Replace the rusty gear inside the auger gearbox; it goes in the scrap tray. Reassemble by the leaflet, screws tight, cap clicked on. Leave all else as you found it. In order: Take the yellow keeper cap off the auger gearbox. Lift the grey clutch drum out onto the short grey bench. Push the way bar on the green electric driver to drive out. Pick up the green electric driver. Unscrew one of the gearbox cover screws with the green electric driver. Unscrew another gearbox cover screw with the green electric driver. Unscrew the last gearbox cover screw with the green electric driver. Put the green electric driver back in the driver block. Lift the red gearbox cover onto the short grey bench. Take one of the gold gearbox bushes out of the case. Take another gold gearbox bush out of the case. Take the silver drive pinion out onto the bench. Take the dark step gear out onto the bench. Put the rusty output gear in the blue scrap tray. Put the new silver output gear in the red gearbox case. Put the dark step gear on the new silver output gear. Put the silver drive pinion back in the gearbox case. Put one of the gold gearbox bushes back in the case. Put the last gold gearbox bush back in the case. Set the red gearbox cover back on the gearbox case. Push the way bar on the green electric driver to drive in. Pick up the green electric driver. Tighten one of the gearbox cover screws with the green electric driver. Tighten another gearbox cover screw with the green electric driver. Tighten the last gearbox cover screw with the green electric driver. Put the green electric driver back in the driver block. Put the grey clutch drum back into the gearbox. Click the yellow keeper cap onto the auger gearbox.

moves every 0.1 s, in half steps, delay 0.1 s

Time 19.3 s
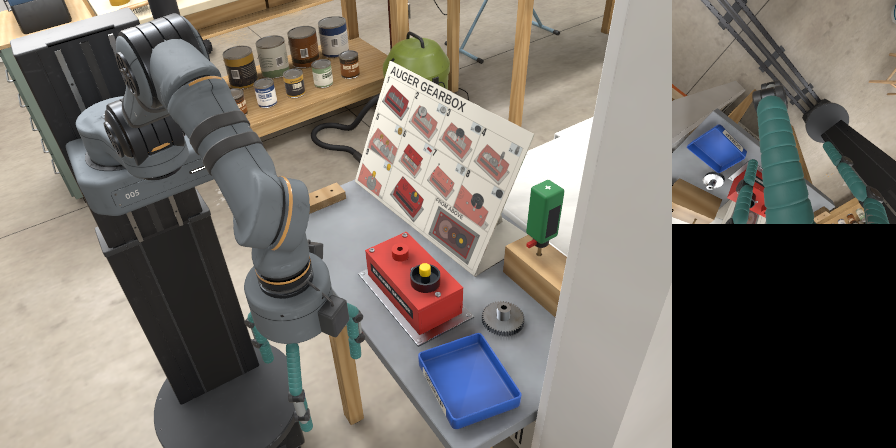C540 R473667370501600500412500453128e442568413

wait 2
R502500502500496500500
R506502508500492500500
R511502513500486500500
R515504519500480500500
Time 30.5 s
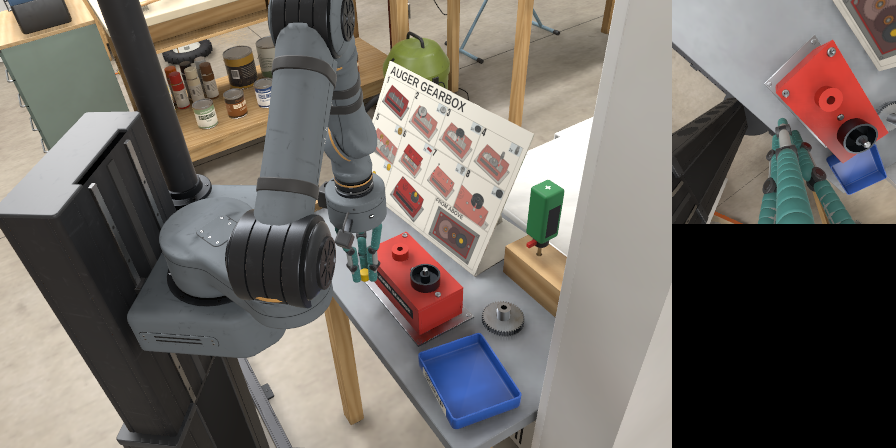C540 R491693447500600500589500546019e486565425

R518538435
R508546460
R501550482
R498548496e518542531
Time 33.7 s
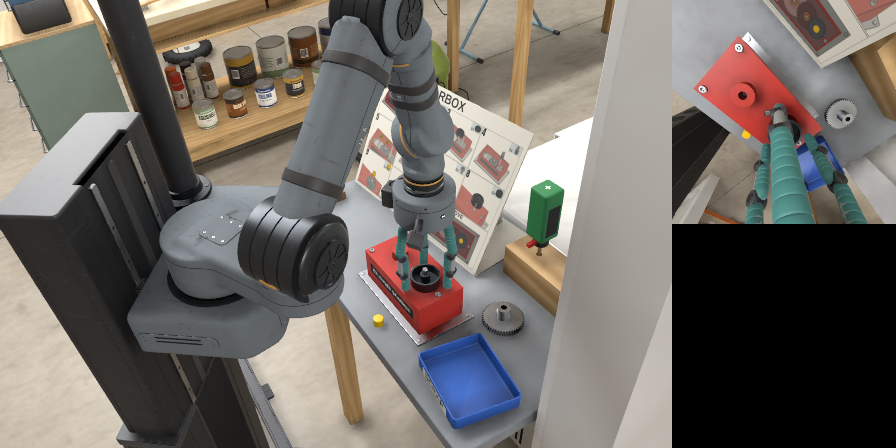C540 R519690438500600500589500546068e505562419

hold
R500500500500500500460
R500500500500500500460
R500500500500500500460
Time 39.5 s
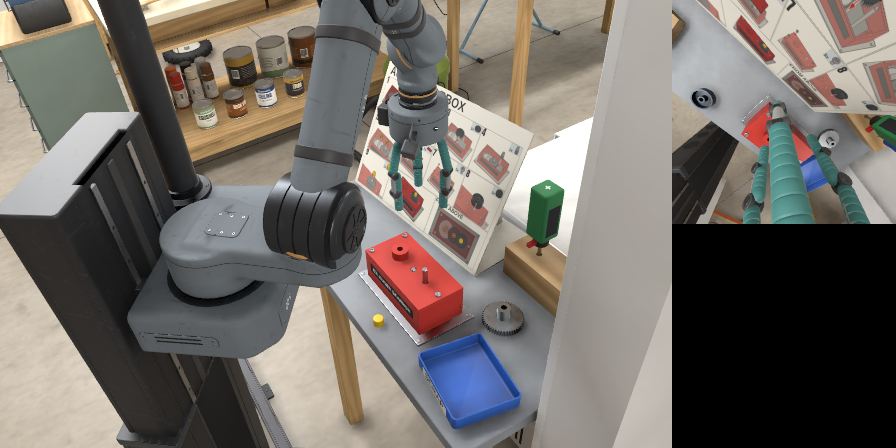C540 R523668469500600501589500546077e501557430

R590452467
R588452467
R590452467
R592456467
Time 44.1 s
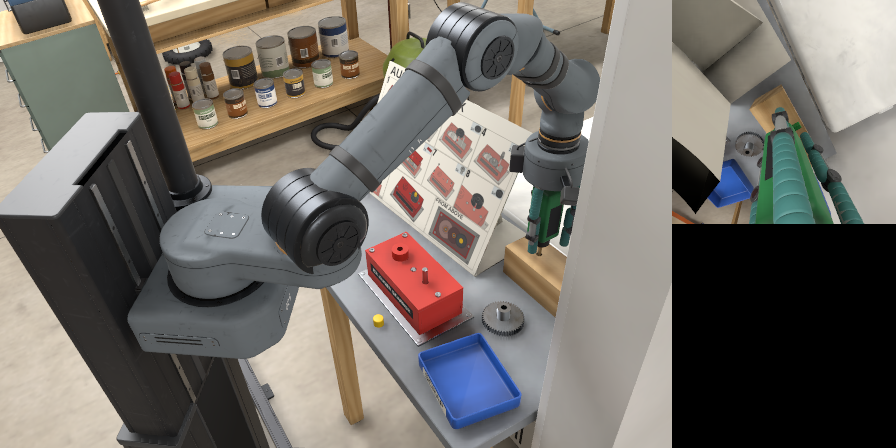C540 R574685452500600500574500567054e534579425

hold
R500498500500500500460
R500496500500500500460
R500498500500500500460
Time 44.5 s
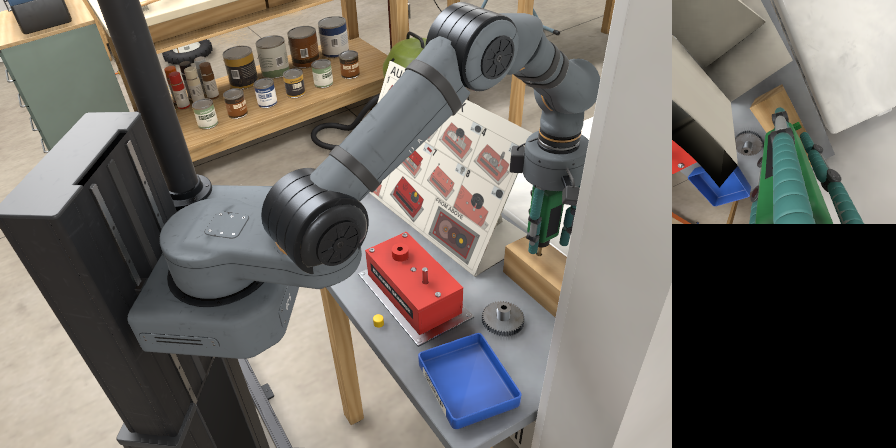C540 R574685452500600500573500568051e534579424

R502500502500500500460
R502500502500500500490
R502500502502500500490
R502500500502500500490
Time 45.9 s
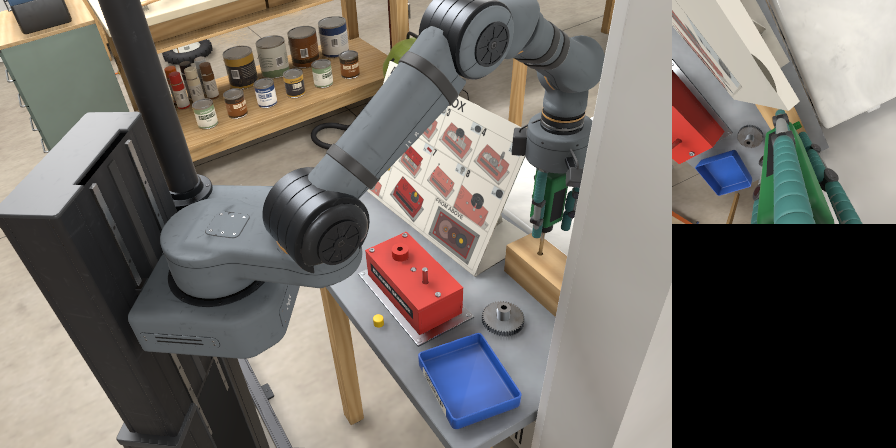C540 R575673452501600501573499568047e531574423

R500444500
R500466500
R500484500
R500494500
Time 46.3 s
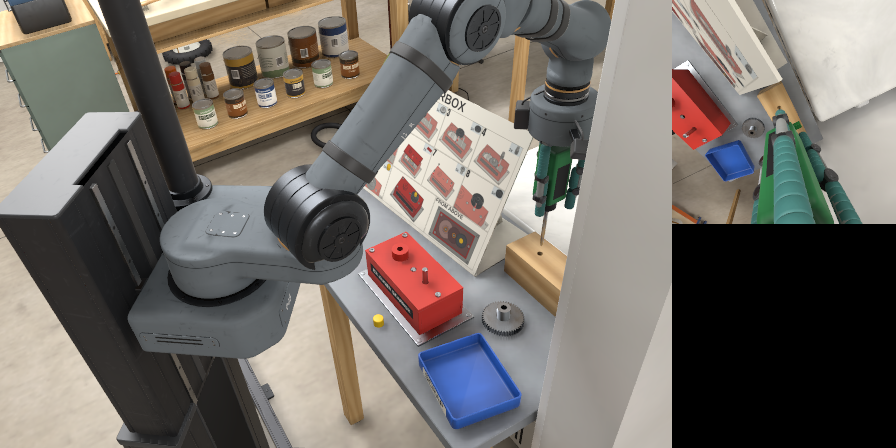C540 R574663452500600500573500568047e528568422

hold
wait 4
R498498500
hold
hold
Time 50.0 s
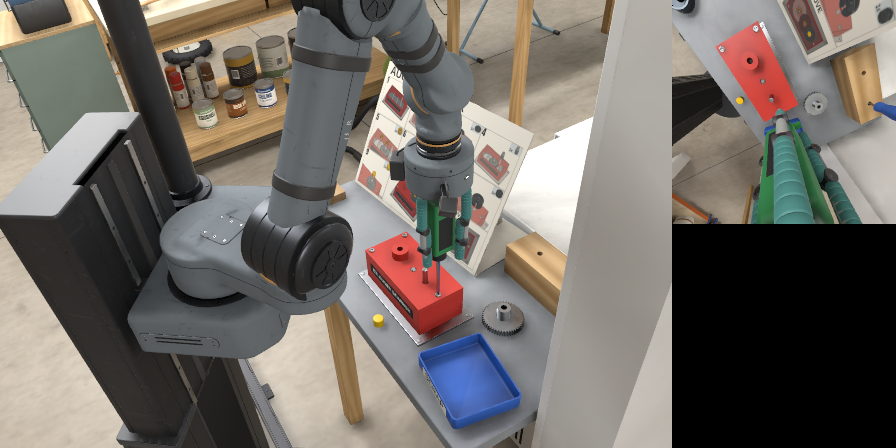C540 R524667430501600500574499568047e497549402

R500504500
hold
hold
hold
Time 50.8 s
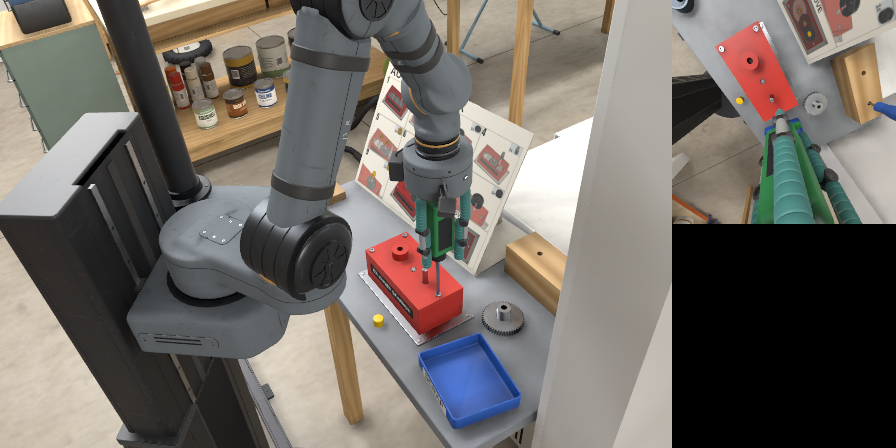C540 R524667430501600500574499568047e497549402

hold
hold
hold
hold
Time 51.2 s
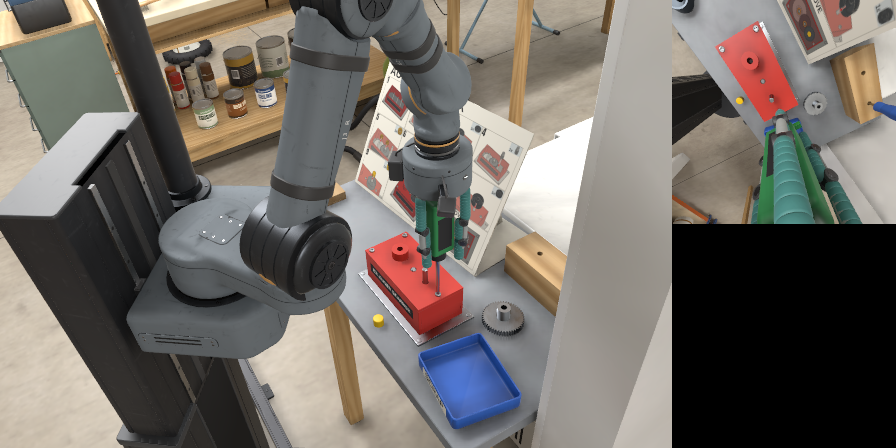C540 R524667430502600500574499568047e497549402

R502510500
hold
hold
hold
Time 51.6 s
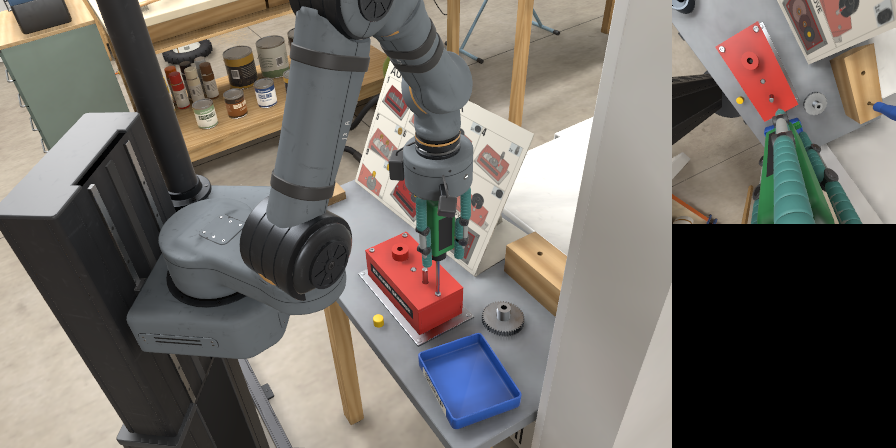C540 R524667430501600500574499568047e497549402

hold
R500510500
hold
hold
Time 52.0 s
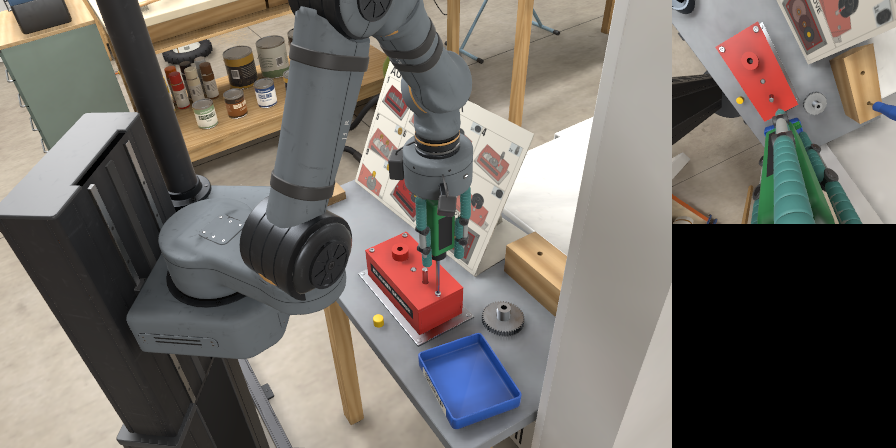C540 R524666430501600500574499568047e497548402

hold
hold
hold
R500512500
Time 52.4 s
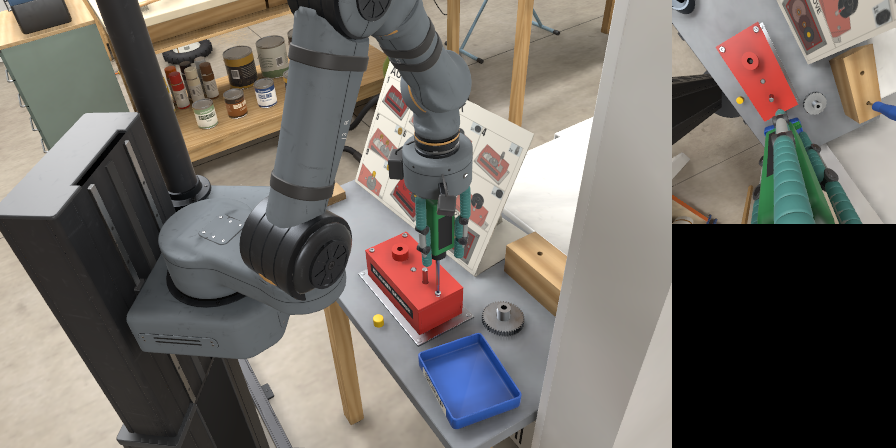C540 R524666430502600500574499568047e497548402

hold
R500512500
hold
R500512500
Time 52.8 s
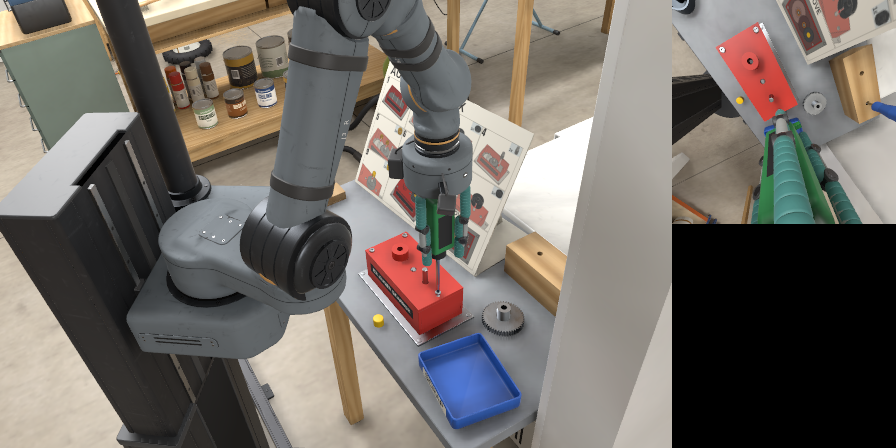C540 R524666430502600500574499568047e497548401

hold
hold
hold
hold
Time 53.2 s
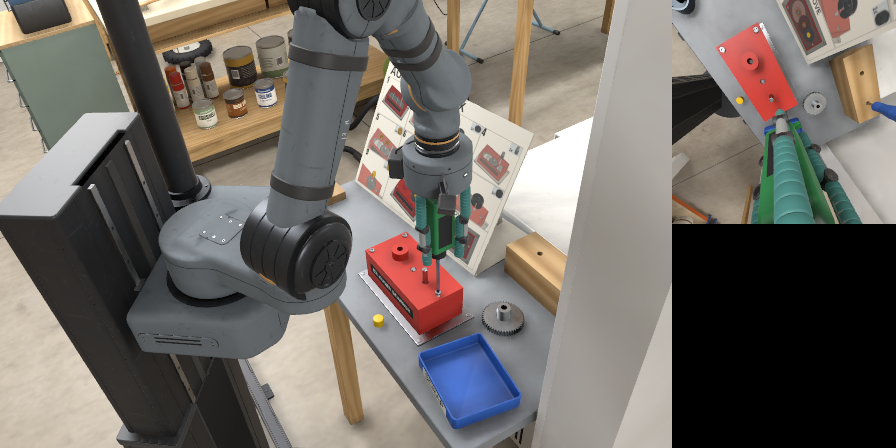C540 R524666430502600500574499568047e497548401

hold
hold
hold
hold
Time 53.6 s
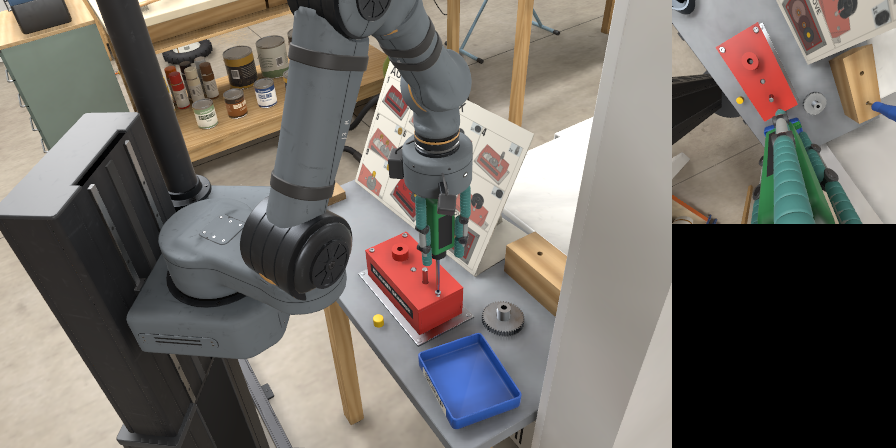C540 R524666430502600500574499568047e497548401

hold
hold
hold
hold
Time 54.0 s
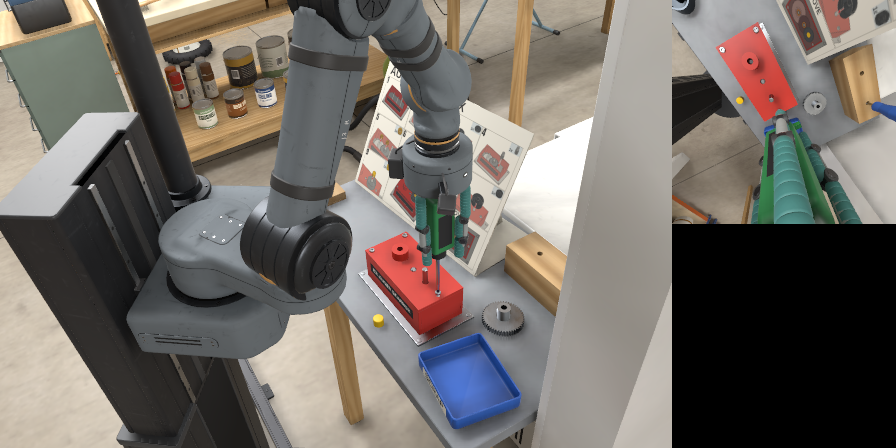C540 R524666430502600500574499568047e497548401

hold
hold
hold
hold
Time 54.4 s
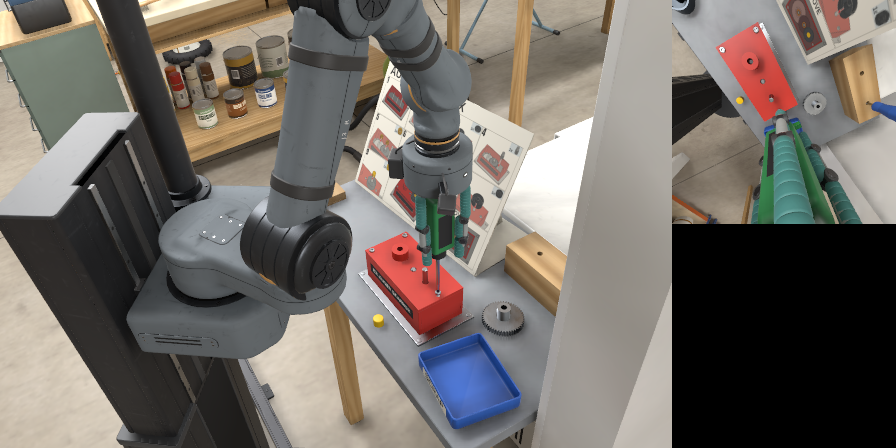C540 R524666430502600500574499568047e497548401

R500500500
R500486500
R498466500
R494454504
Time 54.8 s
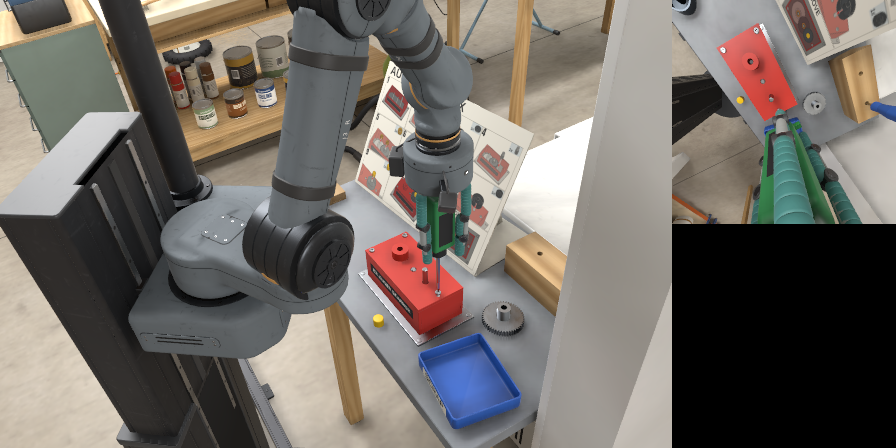C540 R524664430501600500573499568047e496548401

R483458521
R470470540
R453484559
R442494571
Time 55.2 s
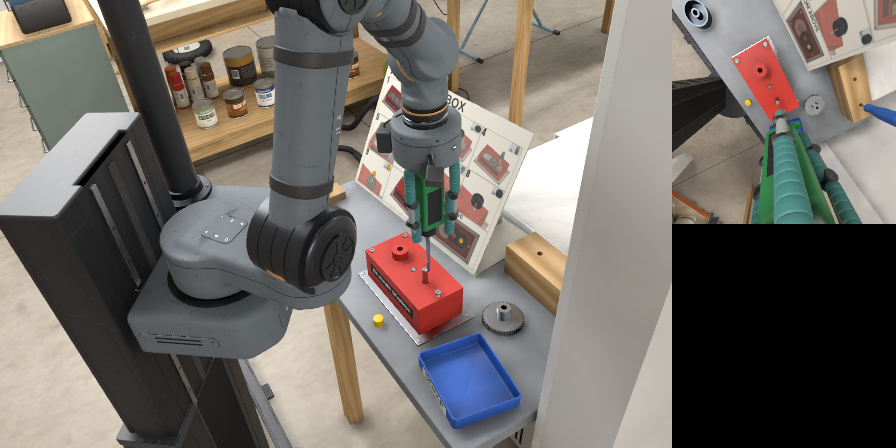C540 R519656436502600500574499568047e491545399

R436500576
R436502576
R436504574
R440508569
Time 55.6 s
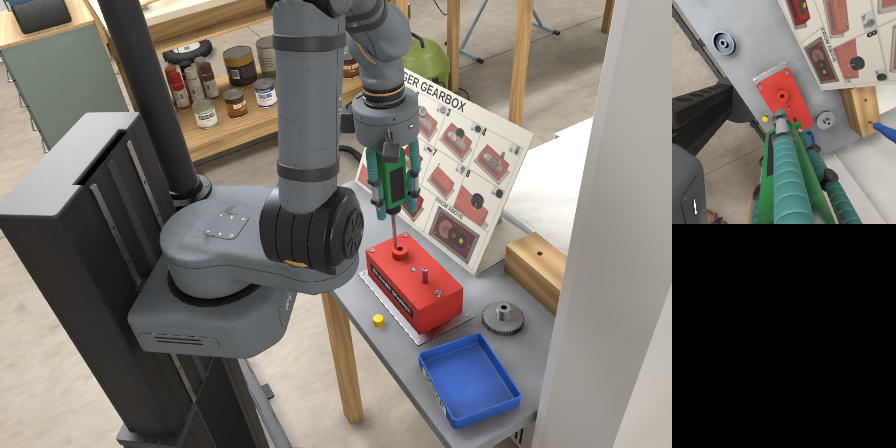C540 R505656452502600500574499568047e488545408

R457516552e490514537
R474522531
R489516511
R496506504
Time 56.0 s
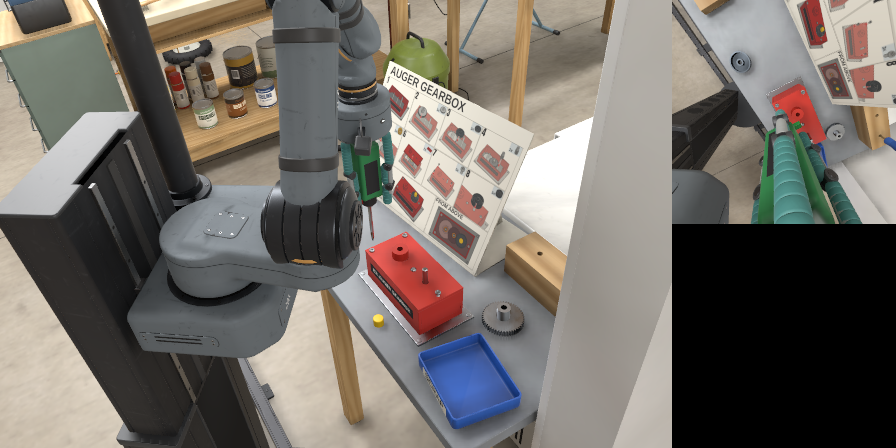C540 R497660461501600500573499568047e487548418

R500502502
hold
hold
hold
hold
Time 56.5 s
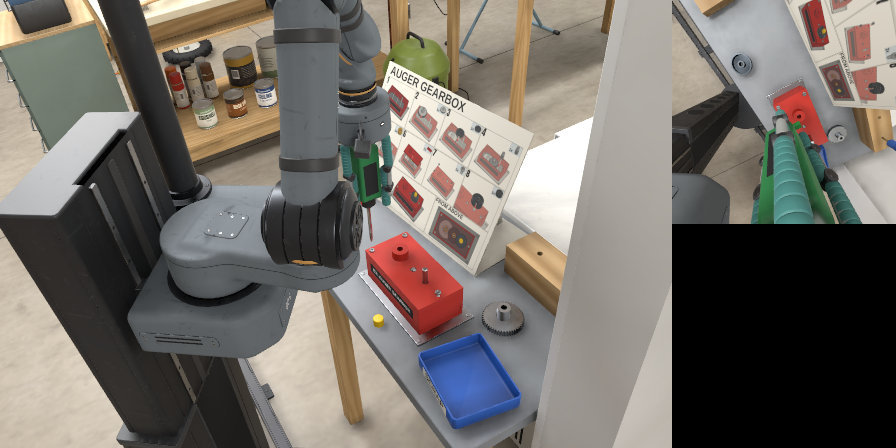C540 R497661462501600500574499568047e487549418

R498508502
R498516502
R498520502502500500500
R498518500
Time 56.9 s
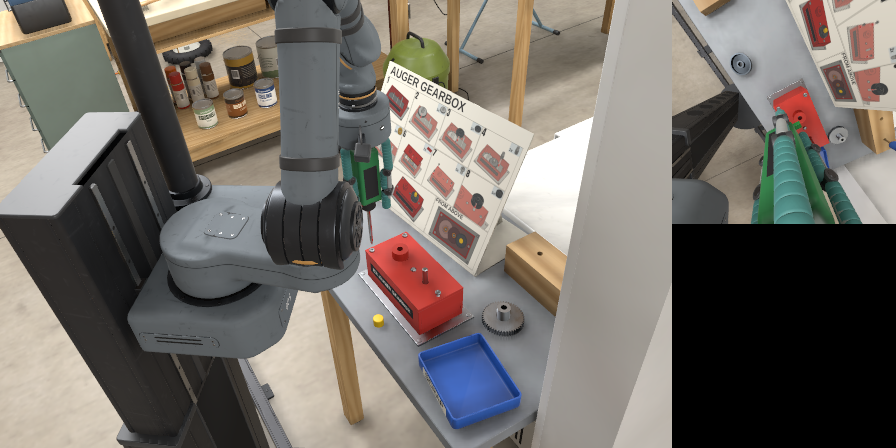C540 R496664462501600500574499568047e487549420

R498514498
R500512498
R500508500
R500506502
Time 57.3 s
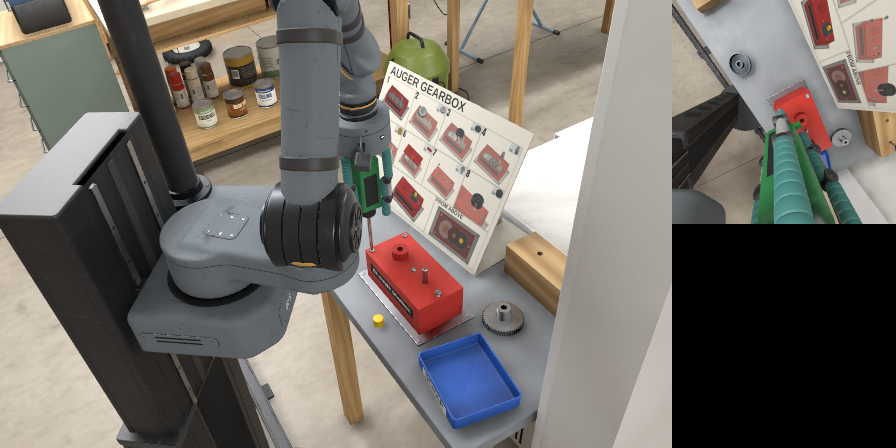C540 R496667462501600501574499568047e487551422

hold
hold
hold
hold
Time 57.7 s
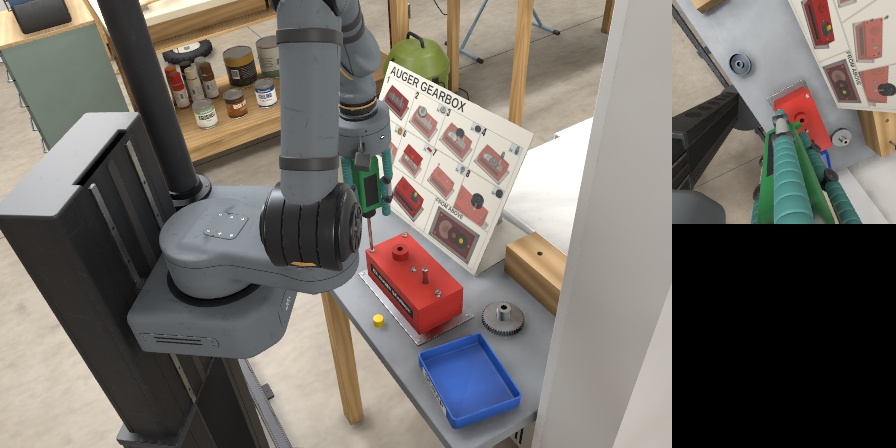C540 R496667462501600501574499567047e487551422

hold
R500508502
R502510502
hold
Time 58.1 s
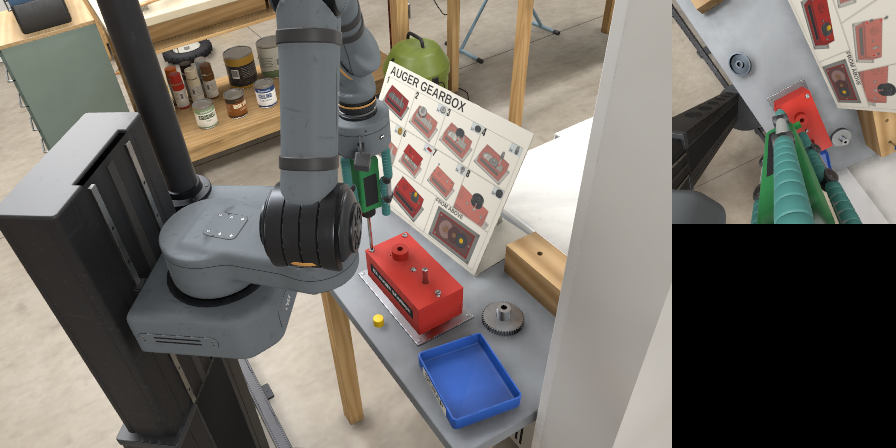C540 R496667462501600501574499567047e487551422

hold
hold
R500510502
hold
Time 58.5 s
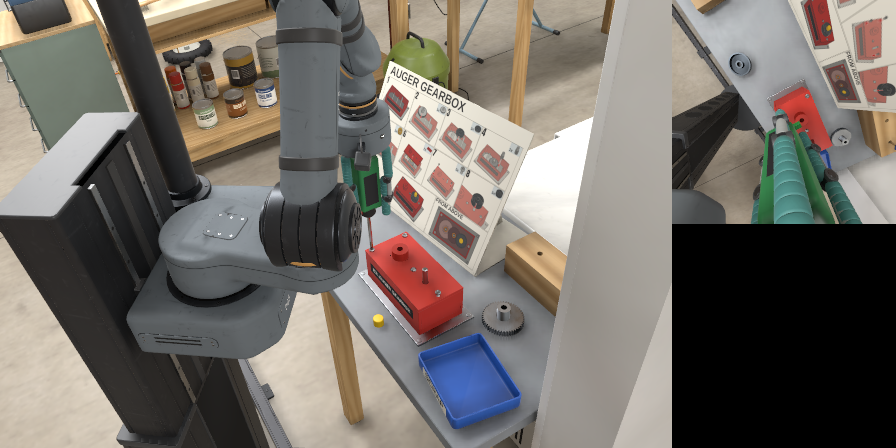C540 R496667462501600501574499567047e487551422

hold
hold
hold
R502510502
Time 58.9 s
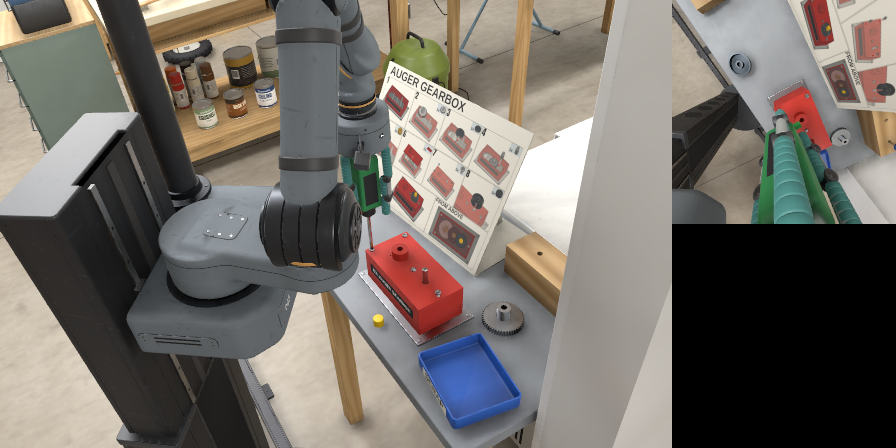C540 R496666462501600501574499567047e487550422

hold
hold
hold
R500510500
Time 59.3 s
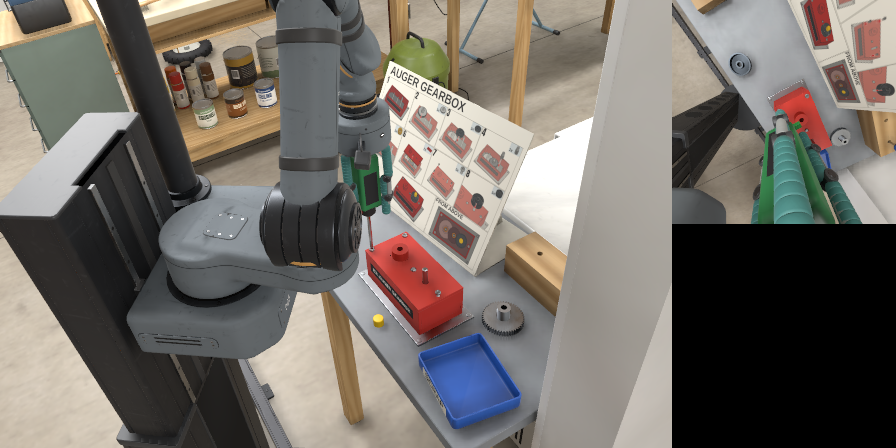C540 R496666462501600501574499567047e487550422

hold
hold
hold
hold
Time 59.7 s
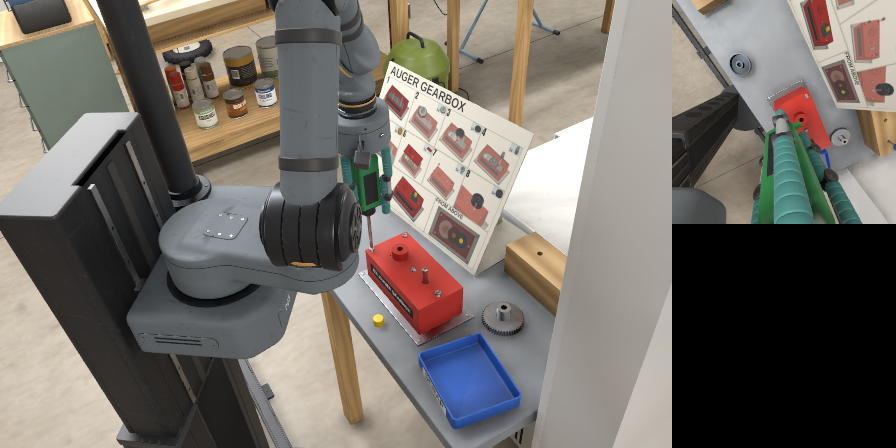C540 R496666462501600501574498567047e487550421

hold
R500512502
hold
hold
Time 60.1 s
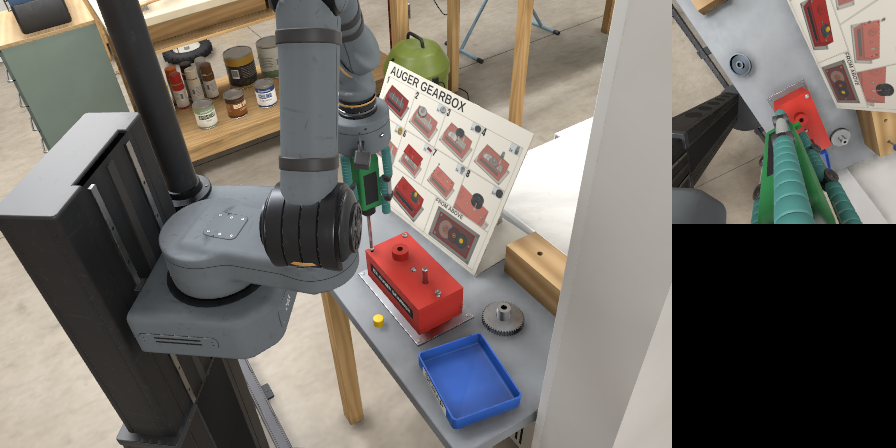C540 R496666462501600501574498567047e487550421

hold
hold
hold
hold
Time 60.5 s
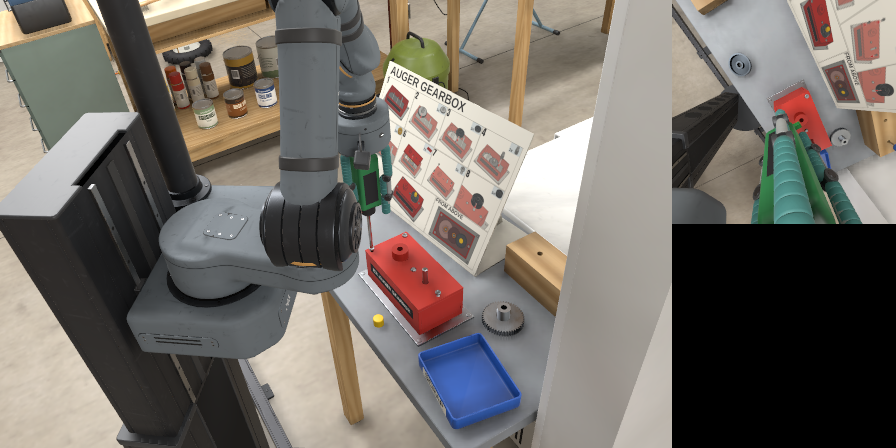C540 R496666462501600501574498568047e487550421

hold
hold
hold
hold
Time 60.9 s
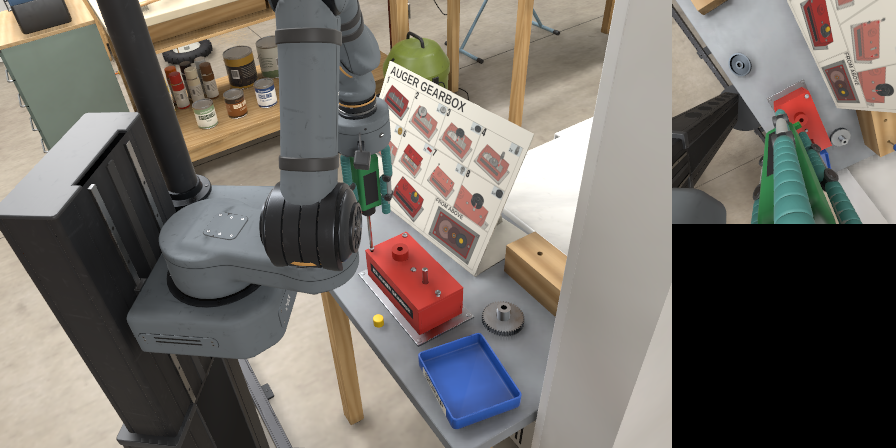C540 R496666462501600501574498567047e487550421

hold
hold
hold
hold
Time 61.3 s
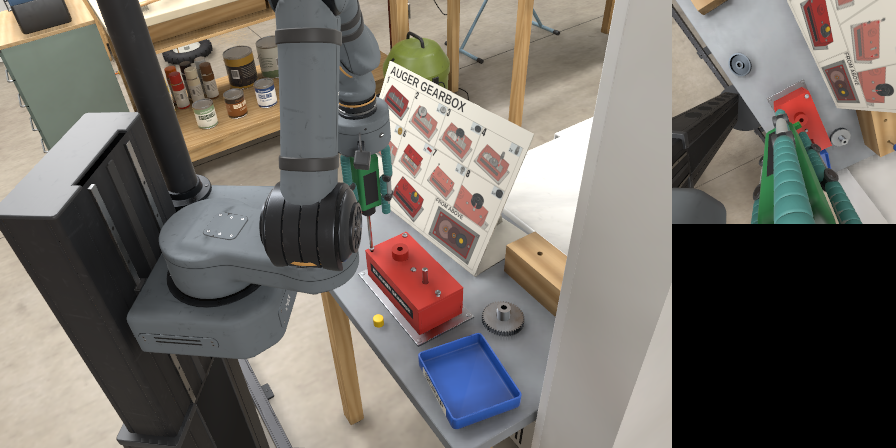C540 R496666462501600501574498567047e487550421

hold
hold
R500496500
R502482500
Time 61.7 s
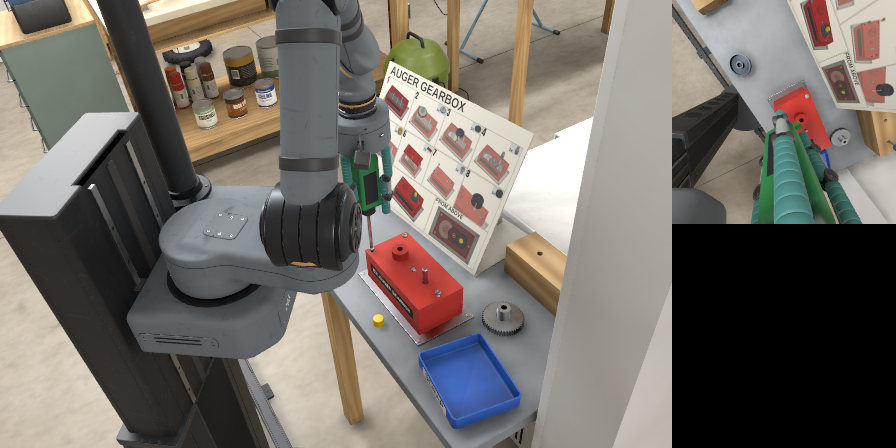C540 R496666462501600501574498568047e487550421

R512464505
R525456513
R553468525
R576486538
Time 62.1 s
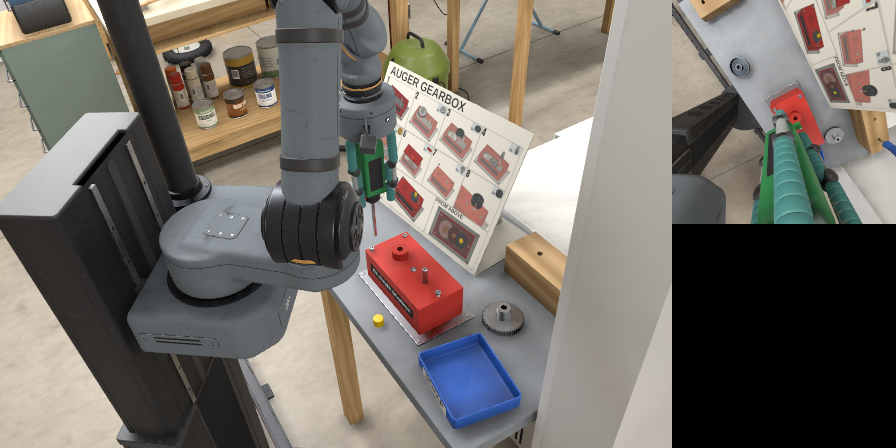C540 R500659464501600501574498568047e488548419

R570506534
R547518523
R523514511
R508504504
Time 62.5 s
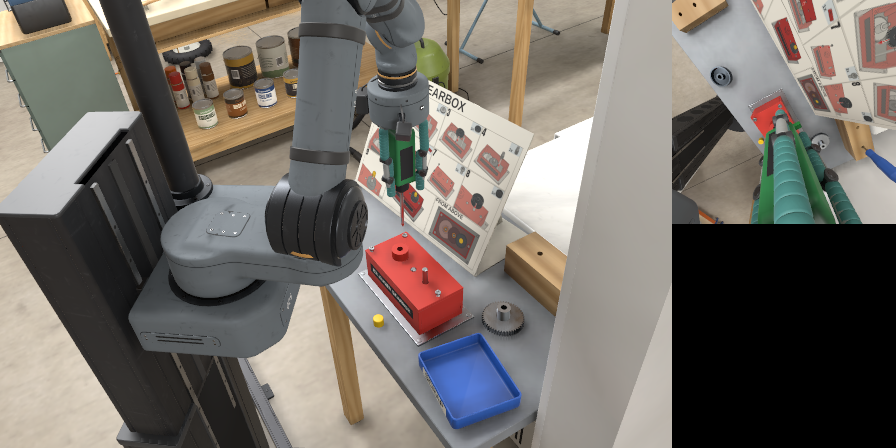C540 R513661470500600501574499568047e495552425

hold
hold
hold
hold
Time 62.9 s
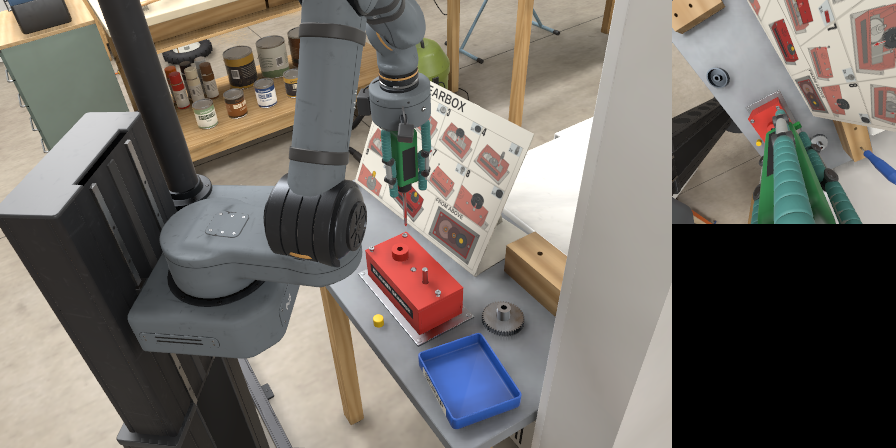C540 R514661471501600501574498568047e495552426

hold
R498508502
R496518504
R498522502
R500518500
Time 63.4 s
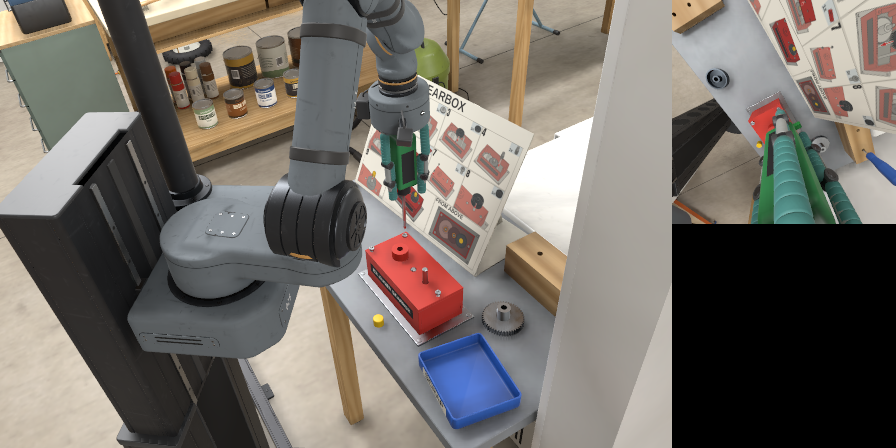C540 R513664471501600501574499568047e495553427

R500514500
R500512500
R500510500
R500506500
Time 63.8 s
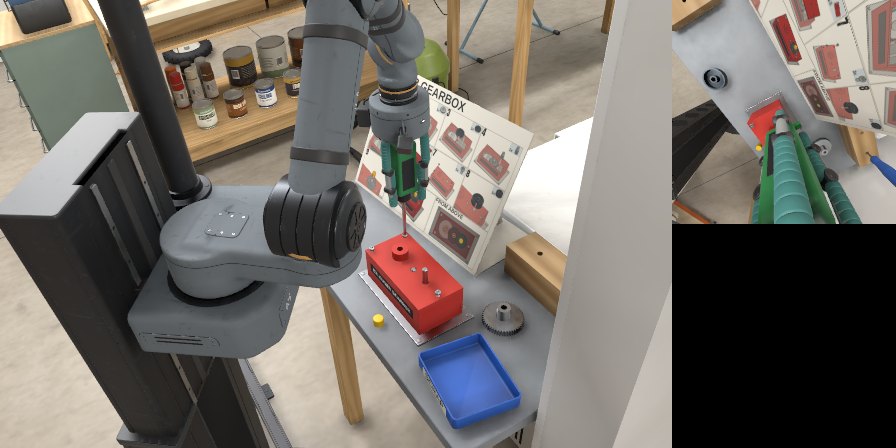C540 R513667471501600501574499568047e496555429

hold
hold
R500506502
hold
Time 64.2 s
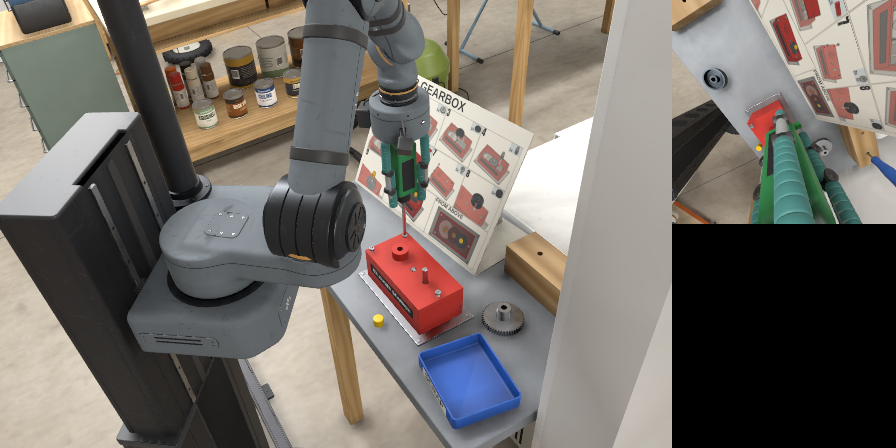C540 R513667471501600501574499568047e496555429

hold
R500506500
R500508500
hold
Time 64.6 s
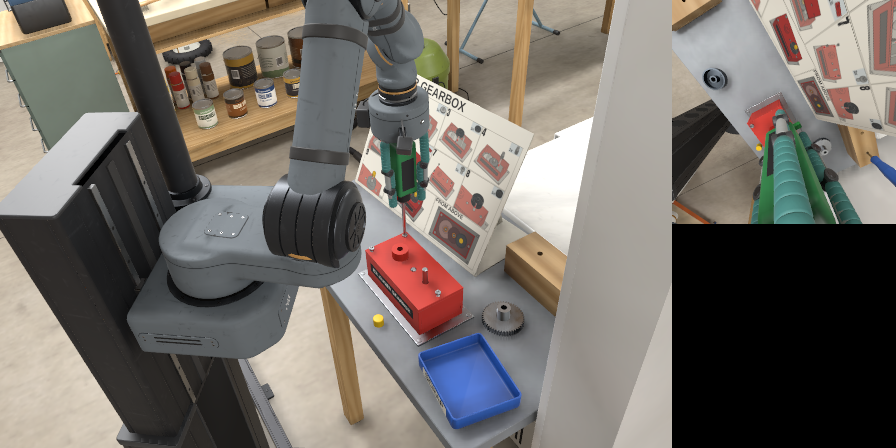C540 R513667471501600501574499568047e496555429

hold
hold
hold
hold
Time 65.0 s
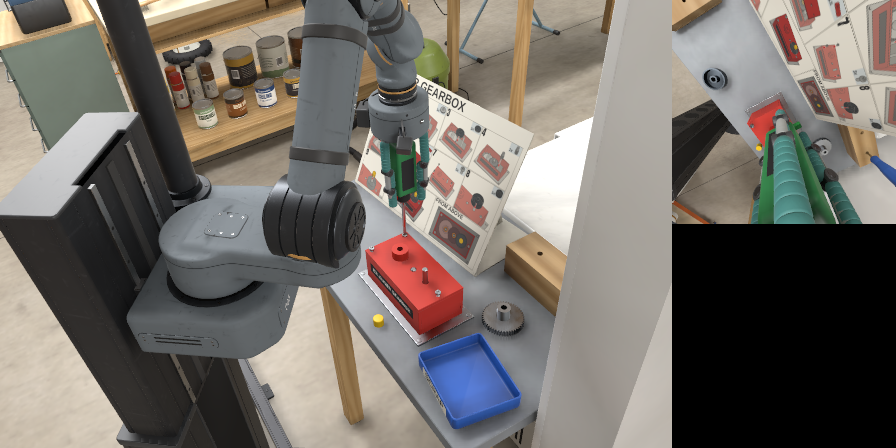C540 R513667471501600501574498568047e496555429

hold
R502508502
hold
hold
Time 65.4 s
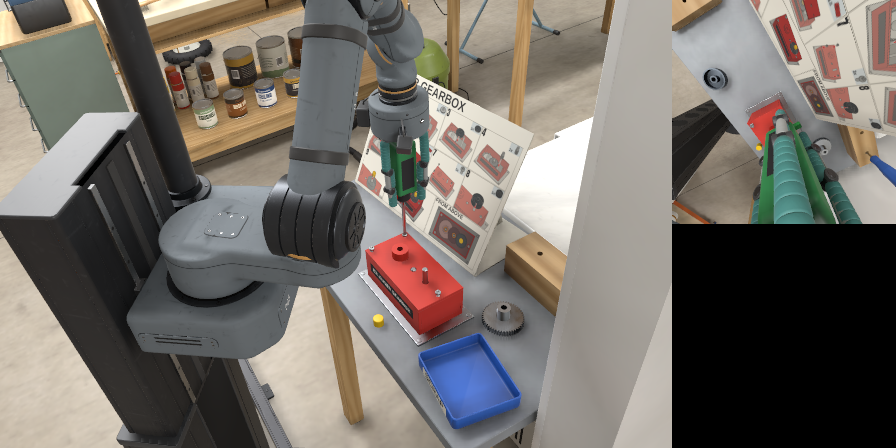C540 R513667471501600501574499568047e496555429

R500508500
hold
hold
hold
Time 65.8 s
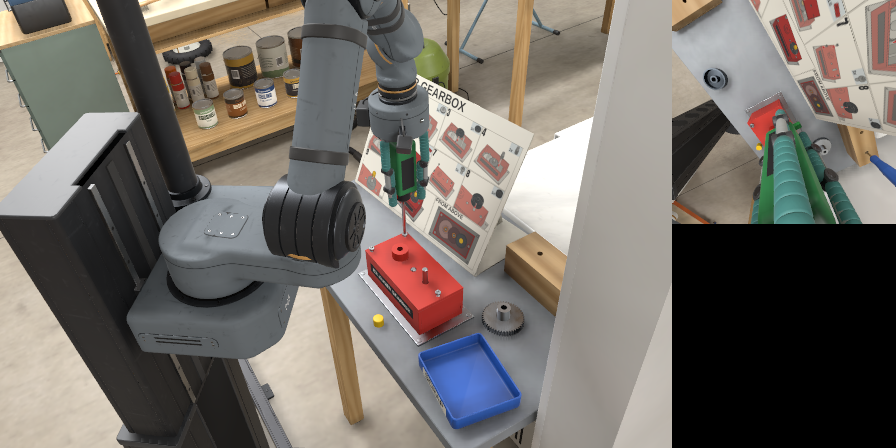C540 R513666471501600501574498568047e496555429

hold
hold
hold
R500510502
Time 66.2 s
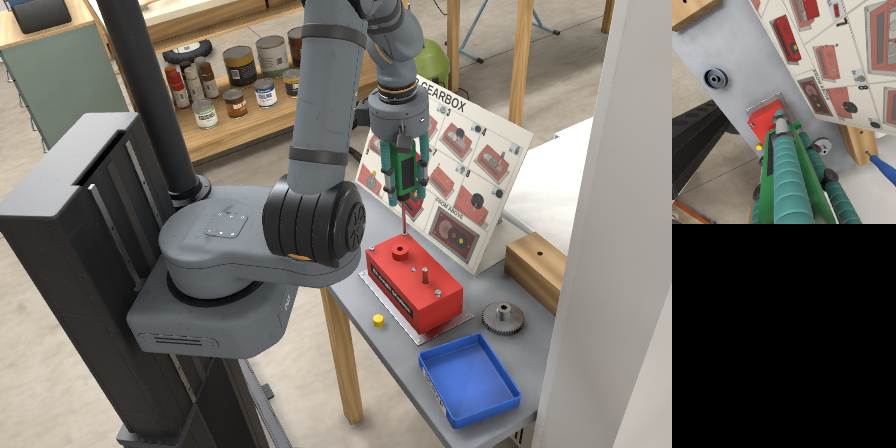C540 R513666471501600501574498568047e496555429

hold
R500510502
R502510500
hold
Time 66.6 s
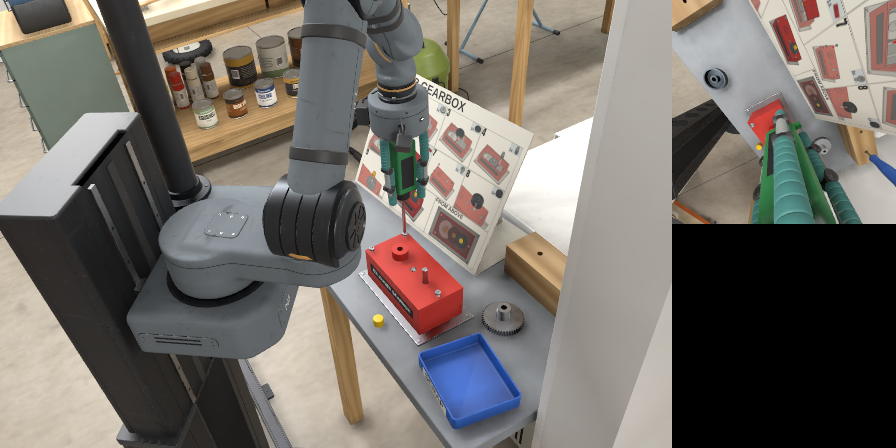C540 R513666471501600501574498568047e496555429

hold
R500510500
hold
hold
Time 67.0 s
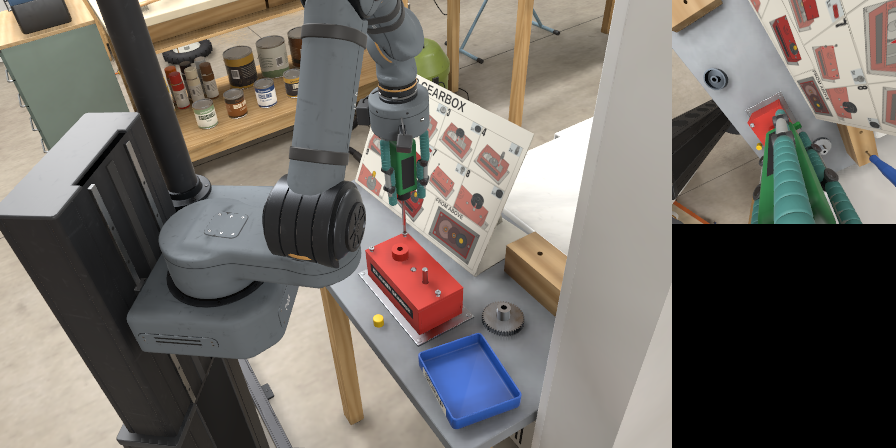C540 R513666471501600501574498568047e496554429

hold
hold
hold
hold
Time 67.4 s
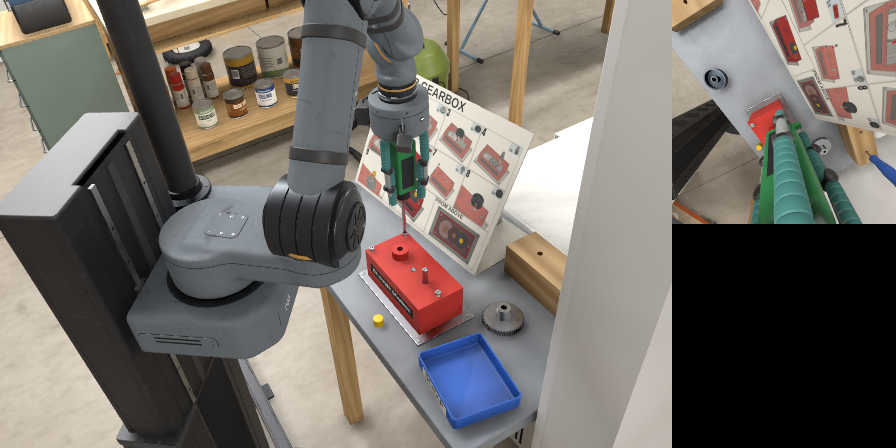C540 R513666471501600501574498568047e496554429

hold
hold
hold
hold
